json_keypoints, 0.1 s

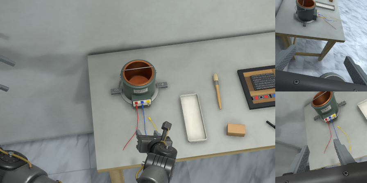R 456 -509 255, 55 57 -61, 51 -81 -29, 56. L 419 59 316, 31 -72 -62, -90 -43 4, 110. Camera -135 -824 1567, 47 27 -84, 45 -89 -4
{"right": {"points": [390.5, -576.6, 328.9, 436.8, -477.8, 266.3, 475.5, -539.3, 244.0]}, "left": {"points": [380.9, 145.3, 390.6, 360.1, 31.1, 318.8, 477.2, 87.3, 313.3]}}

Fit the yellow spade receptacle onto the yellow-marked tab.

{"right": {"points": [431.7, -572.6, 290.0, 475.0, -474.6, 226.1, 516.6, -526.3, 211.2]}, "left": {"points": [380.7, 145.6, 390.7, 359.8, 31.4, 318.9, 477.0, 87.6, 313.3]}}
